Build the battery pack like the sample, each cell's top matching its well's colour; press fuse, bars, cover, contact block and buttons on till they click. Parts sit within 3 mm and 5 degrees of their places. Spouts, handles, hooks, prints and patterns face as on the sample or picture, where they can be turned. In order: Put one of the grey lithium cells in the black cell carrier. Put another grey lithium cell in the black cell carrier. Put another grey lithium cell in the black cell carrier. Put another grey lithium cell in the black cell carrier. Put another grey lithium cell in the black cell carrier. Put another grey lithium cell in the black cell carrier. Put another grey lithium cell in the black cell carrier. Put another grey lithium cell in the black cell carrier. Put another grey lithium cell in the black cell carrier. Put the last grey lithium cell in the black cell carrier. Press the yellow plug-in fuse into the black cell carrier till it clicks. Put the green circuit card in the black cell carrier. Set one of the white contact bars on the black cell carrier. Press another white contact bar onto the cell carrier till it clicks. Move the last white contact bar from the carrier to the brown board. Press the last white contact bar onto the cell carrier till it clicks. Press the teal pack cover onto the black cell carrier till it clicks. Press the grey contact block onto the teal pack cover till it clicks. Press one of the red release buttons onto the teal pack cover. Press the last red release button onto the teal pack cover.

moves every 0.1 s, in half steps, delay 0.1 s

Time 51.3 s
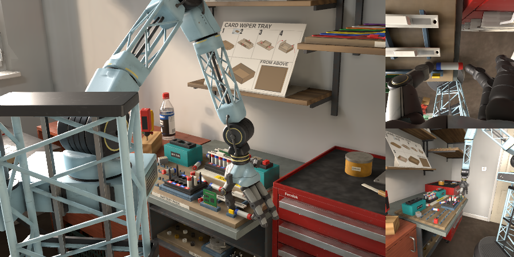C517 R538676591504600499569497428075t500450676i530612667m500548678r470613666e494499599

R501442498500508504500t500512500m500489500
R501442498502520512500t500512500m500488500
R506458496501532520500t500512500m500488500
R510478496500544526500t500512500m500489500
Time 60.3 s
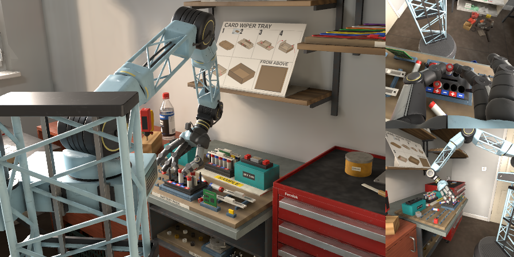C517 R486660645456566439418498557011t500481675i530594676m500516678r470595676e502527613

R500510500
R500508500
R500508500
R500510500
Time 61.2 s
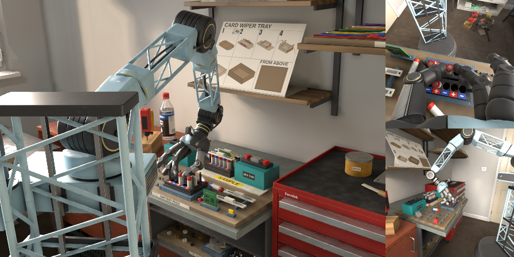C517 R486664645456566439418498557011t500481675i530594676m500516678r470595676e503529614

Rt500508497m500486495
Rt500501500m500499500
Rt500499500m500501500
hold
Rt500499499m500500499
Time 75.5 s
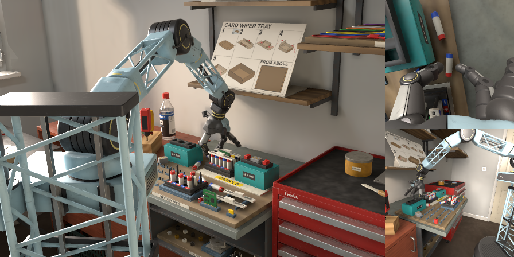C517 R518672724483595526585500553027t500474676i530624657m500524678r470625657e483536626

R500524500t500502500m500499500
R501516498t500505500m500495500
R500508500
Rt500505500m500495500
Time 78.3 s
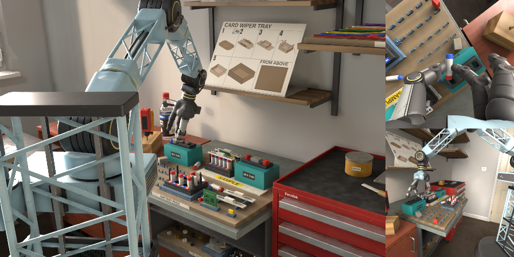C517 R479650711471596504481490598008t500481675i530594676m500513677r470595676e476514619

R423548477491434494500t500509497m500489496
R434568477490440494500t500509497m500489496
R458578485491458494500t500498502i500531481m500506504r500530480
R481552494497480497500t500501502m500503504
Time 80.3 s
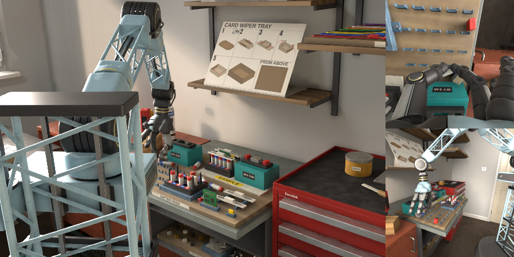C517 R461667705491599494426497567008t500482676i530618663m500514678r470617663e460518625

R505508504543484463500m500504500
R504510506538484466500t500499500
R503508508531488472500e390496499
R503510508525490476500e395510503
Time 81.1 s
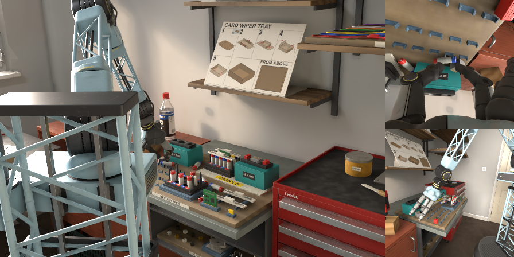C517 R463670708524589539415500552025t500475676i530624657m500523678r470625657e423511622

R503500499
hold
hold
hold
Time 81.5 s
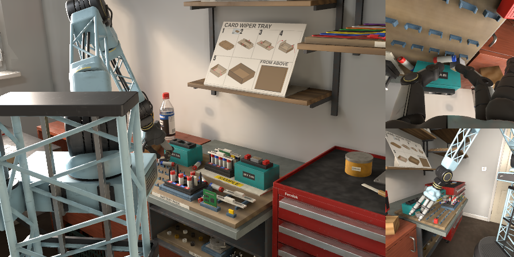C517 R463670708525588540415501552025t500475676i530624657m500523678r470625657e420512622

R501508498
R501516498
R501520498503500499500
R502518501
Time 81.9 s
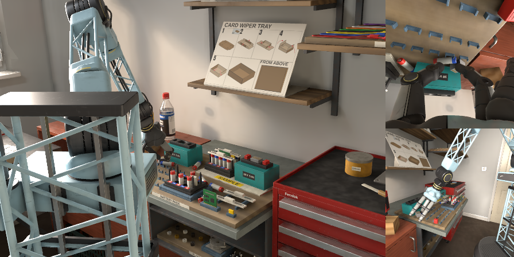C517 R463672708525588540415501552025t500475676i530624657m500523678r470625657e420513622

R501512498
hold
hold
hold
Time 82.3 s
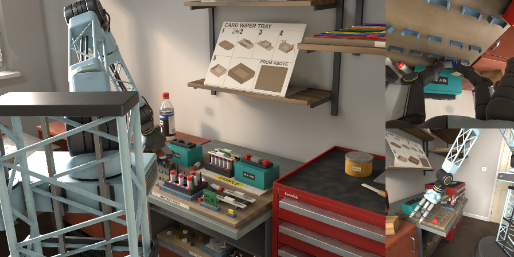C517 R464674708526588541415501552025t500475676i530624657m500523678r470625657e418516623

hold
hold
R500502500
hold
R503502499
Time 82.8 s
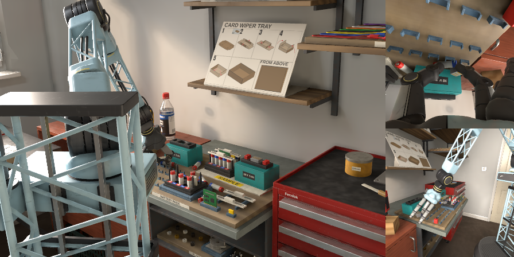C517 R464674708526588541415501552025t500475676i530624657m500523678r470625657e418516623

R507500499
R510500497
R512500496m500499500
R512500496
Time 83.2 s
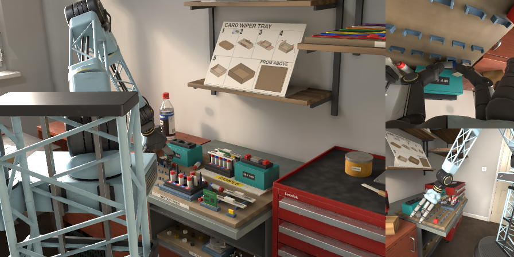C517 R465675707526588541415501552025t500475676i530624657m500523678r470625657e418516624

R512500496
R510500496
R510500496
R510500496m500499500
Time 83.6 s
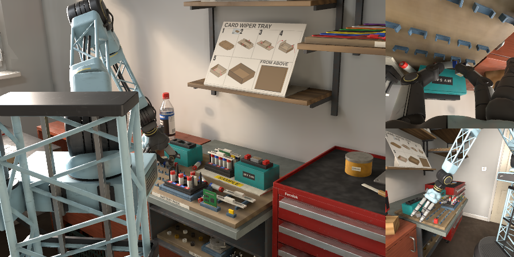C517 R467675707525588541415500552025t500475676i530624657m500523678r470625657e420516624

R512500496
R512500496
R510500496
R510500496
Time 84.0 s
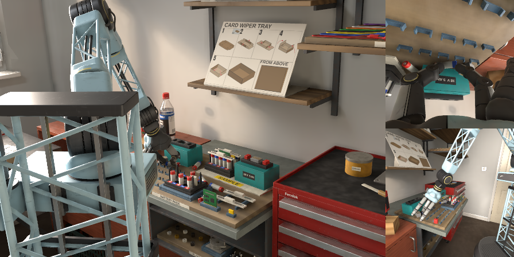C517 R470675706525588541415500552024t500475676i530624657m500523678r470625657e422515624

R512500496
R510498497
R505494498
R501494498
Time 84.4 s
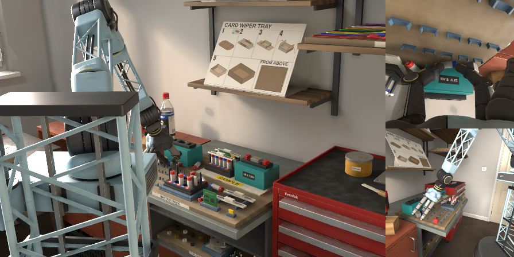C517 R472674705525588541415500552024t500475676i530624657m500522678r470625657e424515624

R498496499
hold
hold
hold
R502476501498498499500
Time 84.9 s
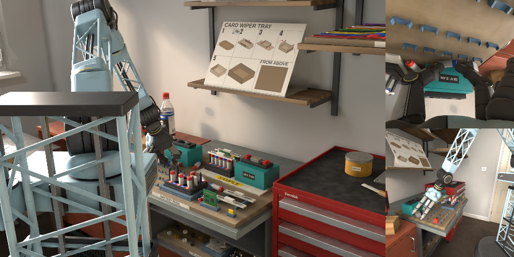C517 R471674705526588541415500552024t500475676i530624657m500522678r470625657e424514624

R503454499497498501500
R503454497491496505500
R503476497483492510500t500499500m500502500e597466483
R509496504478488513500t500495500m500505500
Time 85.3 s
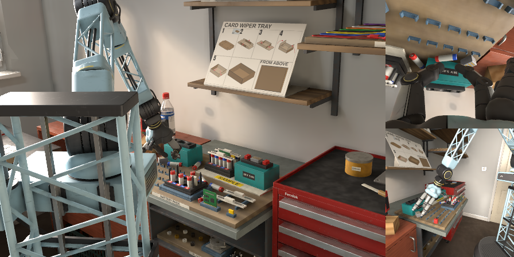C517 R471667705524589539414501551024t500475676i530624657m500522678r470625657e430508620

R511512505477488514500t500492500m500509500
R513518505478488513500t500489500m500511500e599520506
R512522507480488513500t500488500m500512500e582530510
R508520507484490513500t500488500m500512500
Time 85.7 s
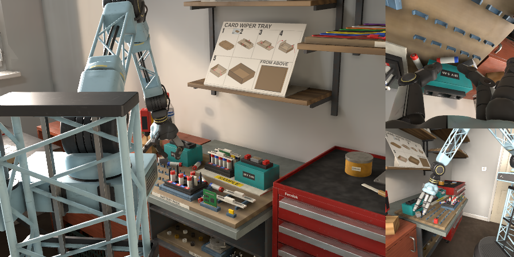C517 R473668705514596525410502543038t500468676i530624657m500530678r470625657e451508621

R506512502491494507500t500488500m500512500
Rt500490500m500510500
R498500499
hold
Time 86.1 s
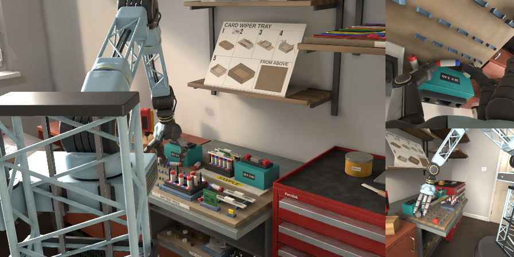C517 R474671706508598518408500538064t500456676i530624657m500543678r470625657e459512622

R503502499
hold
Rt500499500
hold
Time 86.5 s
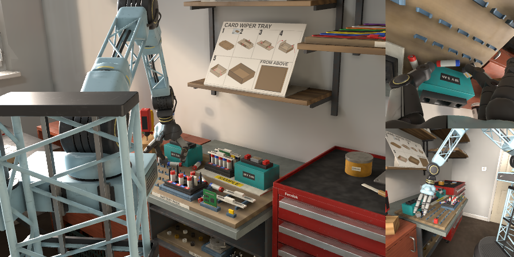C517 R474671706508598518408500538070t500452676i530624657m500546678r470625657e460512622

R502502501
R507512505
R510522508503502499500
R508526507
R503522503t500503500m500497500
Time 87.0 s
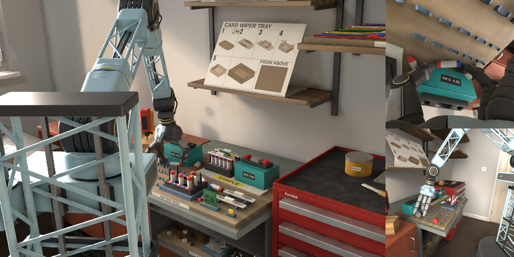C517 R475674707508598518408500539071t500452676i530624657m500546678r470625657e460514623

R502514501t500505500m500495500
hold
R500500500t500505500m500495500
Rt500499500m500495500
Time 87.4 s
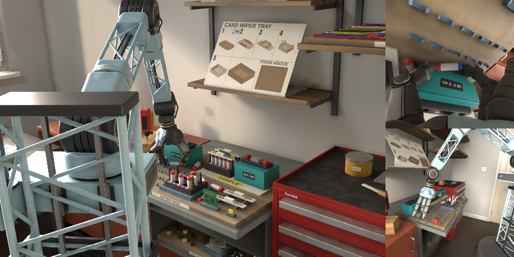C517 R476677707508598519408500539065t500455676i530624657m500543678r470625657e460517624

Rt500501500m500497500
Rt500508499i500496504m500487498r500496503
Rt500516497i500493506m500478495r500493506
Rt500519496m500473493r500493506
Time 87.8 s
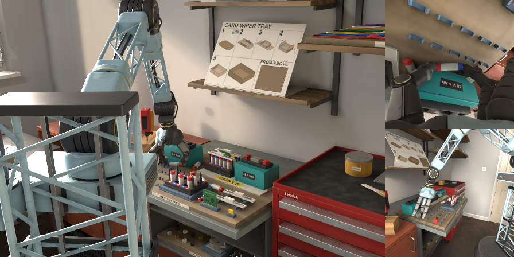C517 R476677707508598519408500539061t500456676i530623658m500540678r470623659e460517624

R499492502i500492506r500492506
R491464507500502500500t500520496i500492506m500472493r500492506
R484438508500506500500i500492506r500492506
R485430494500516500500i500492505r500492505
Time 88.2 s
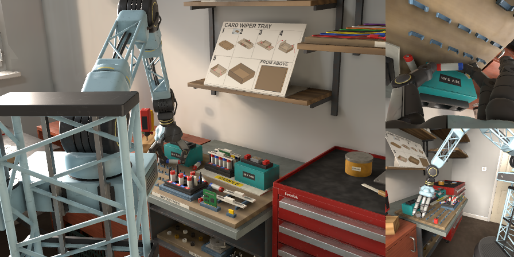C517 R475674708508598519408500540059t500457676i530615665m500540678r470614665e459515623

R495436474502530501500i500492505m500472492r500492505
R511448451502546501500i500492505r500492505
R528460431501558503500i500492505r500492505
R540472421499564502500
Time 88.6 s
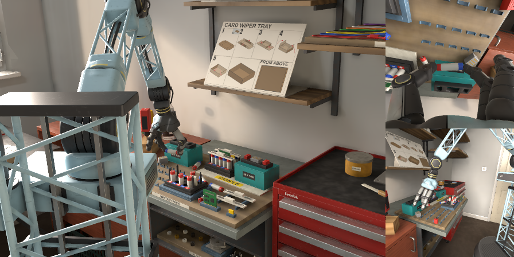C517 R475660701513598518422499563059t500458676i530604672m500540678r470604672e452504618

R548482418500568500500
R550488419500570500500
R552490420498570499500
R555490419498568499500
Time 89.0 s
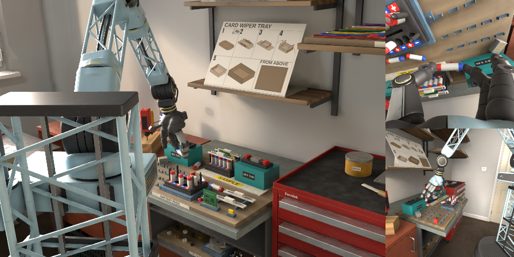C517 R486656683519598511463497593059t500458676i530600675m500540678r470600675e444496612

R553490418498568499500
R551490417500568500500
R551490417500568500500
R552490415498568499500
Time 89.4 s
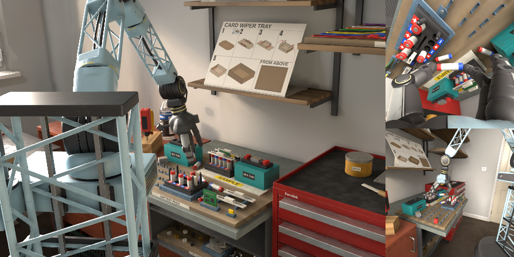C517 R497653666522598500513497599059t500458676i530600675m500540678r470599675e440493610

R549490416498568499500e489500500
R546492417500568500500e496502500
R545494417500568500500
R544496414500570500500
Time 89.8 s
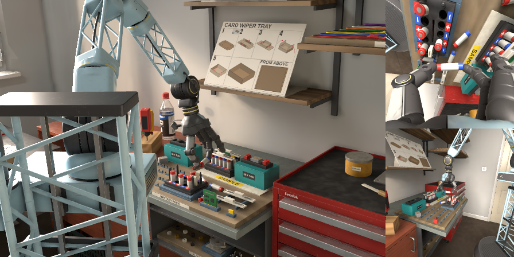C517 R508651648519598490561496579059t500458676i530600675m500540678r470599675e439492609

R542500413500570500500
R541502415500568500500
R539502414499566502500
R539502414500568500500
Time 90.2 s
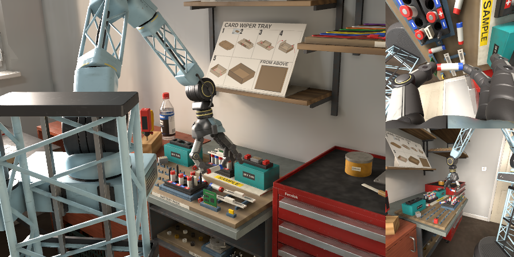C517 R517651629512598483592496539059t500458676i530600675m500540678r470599675e443492609

R540506413500568500500
R539508414500568500500
R541510415500568500500e549516507
R545516417501568503500e559522509
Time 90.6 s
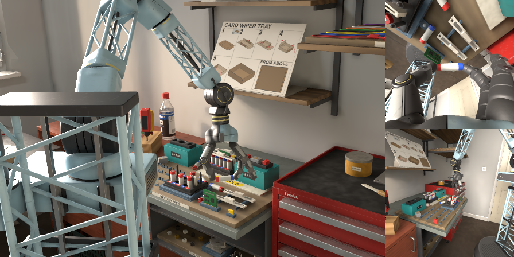C517 R525652611501598480599496488059t500458676i530600675m500540678r470599675e452494610

R545526421501564503500e570528509
R548544435501556503500
R546560452500546504500
R538574470502532505500
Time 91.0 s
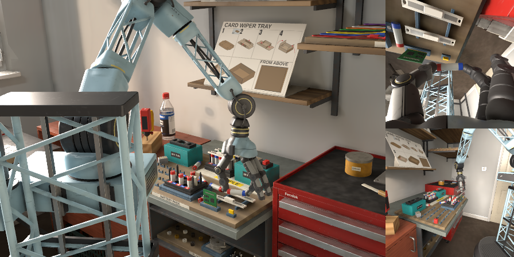C517 R535660595491598482584498445059t500458676i530600675m500540678r470599675e467500612

R526578485503518503500
R511564494502508501500
R503542499t500513498m500481496
R499520502t500503500m500495500
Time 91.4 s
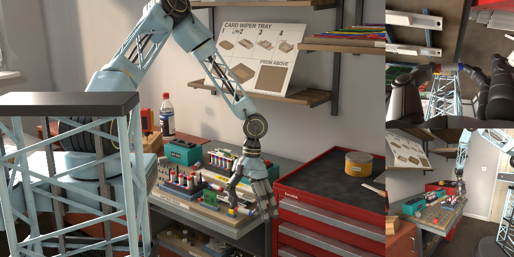C517 R539675593486598485576501435059t500458676i530600675m500540678r470599675e482512615

R500506500t500499500m500501500
hold
Rt500499500m500501500
hold
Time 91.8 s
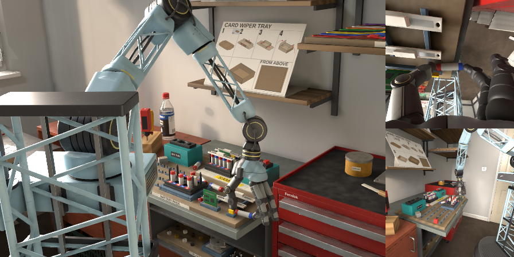C517 R539676593486598485576501435063t500456676i530600675m500542678r470599675e484513615

Rt500497500m500503500
Rt500493500i500510494m500507500r500510494
Rt500492500i500515491r500514491
Rt500496500i500519487m500504500r500515490
R500498500t500501500i500517486m500499500r500518486
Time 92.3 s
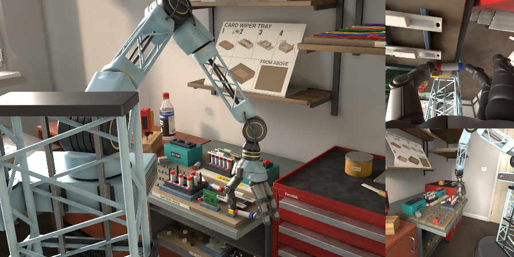C517 R539676593486598485576501435073t500451676i530607670m500547678r470606671e484513615

R503476497500502500500t500507500m500494500
R505448493499506502500t500510500m500491500
R507440492498518504500t500512500m500489500
R508452490500530506500t500512500m500488500e497486492
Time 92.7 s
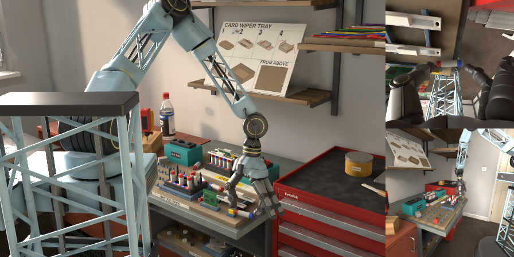C517 R540671592486598485575501434066t500454676i530619662m500544678r470623658e482510614

R512474492498544510500t500512500m500488500
R510490491499556513500t500512500m500487500
R508504490498564514500t500503499m500496499
R508510490498566514500t500508498i500503497m500488497r500497503
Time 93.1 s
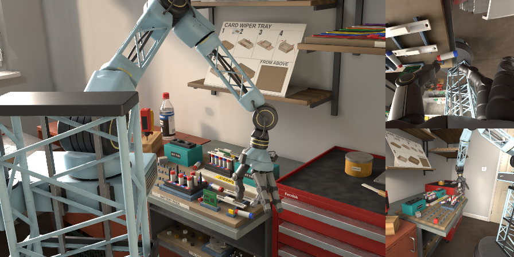C517 R542664590476597490551504414039t500467676i530619662m500530679r470624657e485509612

R507516492498566514500t500502500i500506495m500497500r500501500
R507516492498564514500t500501500m500499500
R507518492498564514500t500507499i500504496m500492498r500498502e550530488
R507518492498564514500t500501500i500503497m500501500r500500499e546526486
